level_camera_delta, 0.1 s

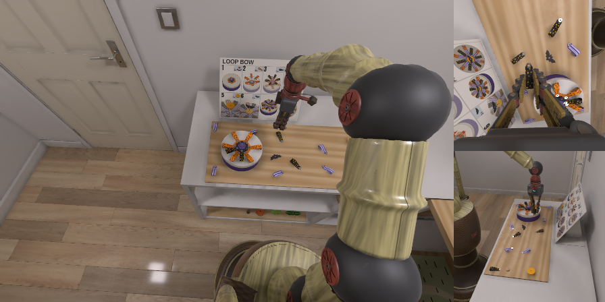R 232 685 538, 1 100 1, -27 1 -96, 16. Base. Camera 849, 0 86 50, 100 0 0

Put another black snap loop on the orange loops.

R445497491499508501494 B500500500
